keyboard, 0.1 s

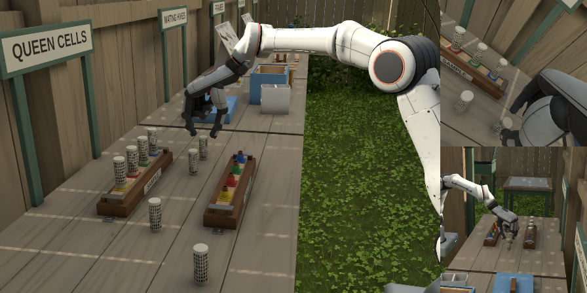R -48 382 1127, -4 100 1, -98 -4 20, 20, tips 22 38 176, 22 96 178, 9 61 105, -14 57 94, -31 55 84. Camera 471, 0 36 93, 100 0 0

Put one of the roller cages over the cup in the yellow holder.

> d1 f5 s1 x5 thumb 0 1 0 index 0 -1 0
